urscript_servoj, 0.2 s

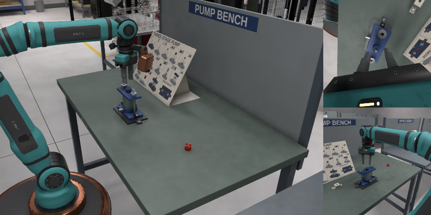R joints 8 -21 113 0 88 53, 441 -54 175, 0 0 -100, 87 48 0, 40. Camera -152 -1163 694, 51 72 -47, 82 -57 0
servoj([0.1435, -0.3602, 1.9648, 0.0023, 1.5352, 0.9216])
rq_move(163)

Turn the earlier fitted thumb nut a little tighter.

servoj([0.1876, -0.3582, 1.9632, 0.0020, 1.5376, 0.3453])
